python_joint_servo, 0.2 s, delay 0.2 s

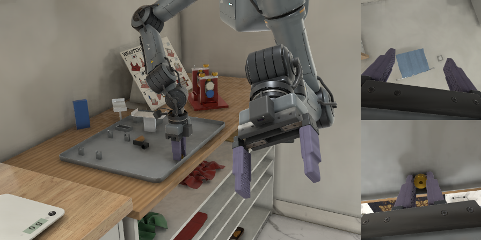R joints 59 24 -120 106 -54 -39 19, 232 -110 871, 0 0 -100, -53 -85 0, 24. L joints -20 0 66 134 0 -70 -10, 161 702 1208, 19 82 -54, -77 47 44, 94. Torso joints 626. Base. Camera 331 1212 1499, -8 -93 -35, -99 10 -4
right.servo_j([1.029, 0.426, -2.101, 1.857, -0.942, -0.677, 0.333])
right.gripper.move(0.024)
left.servo_j([-0.345, -0.004, 1.155, 2.339, 0.000, -1.223, -0.174])
left.gripper.move(0.094)
torso.move(0.626)
base.move(0.000, 0.000, 0.000)

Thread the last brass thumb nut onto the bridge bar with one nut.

right.servo_j([1.081, 0.456, -2.078, 1.965, -1.032, -0.677, 0.419])
right.gripper.move(0.000)
left.servo_j([-0.345, -0.004, 1.155, 2.340, 0.000, -1.224, -0.174])
